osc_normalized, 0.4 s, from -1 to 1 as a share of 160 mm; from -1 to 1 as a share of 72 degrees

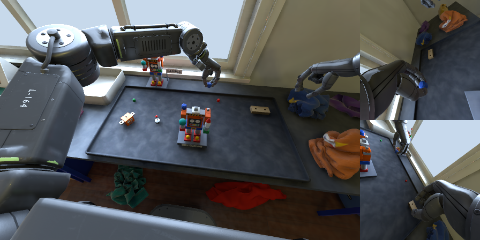R 500 -325 282, 0 0 -100, 87 50 0, 19, tips 13 23 104, 20 55 106, 5 55 105, -8 34 55, -18 33 50. L 585 -45 217, -1 0 -100, -51 86 0, 12, tips 12 -27 104, 21 -51 105, 5 -51 104, -9 -35 47, -18 -35 43. Base. Camera 129 8 554, 61 9 -79, 14 -99 0

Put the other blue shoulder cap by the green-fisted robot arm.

[-0.003, 0.001, 0.002, 0.000, 0.000, 0.000, 0.53, 0.000, 0.000, 0.000, 0.000, 0.000, 0.000, 0.000, 0.000, 0.000, 0.000, 0.000, 0.000, 0.000, 0.000, 0.000, -0.529, 0.033, 0.026, -0.002, 0.001, -0.002, 1.00, 0.000, 0.000, 0.000, 0.000, 0.000, 0.000, 0.000, 0.000, 0.000, 0.000, 0.000, 0.000, 0.000, 0.000, 0.000, 0.000, 0.000, 0.000]
